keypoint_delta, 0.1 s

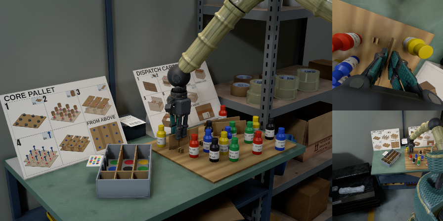R 47 604 1457, 1 100 0, -63 1 77, 14. Base. Camera 670, 0 33 94, 100 0 0

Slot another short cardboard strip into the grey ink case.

R501499500490501510508501489 B500500500
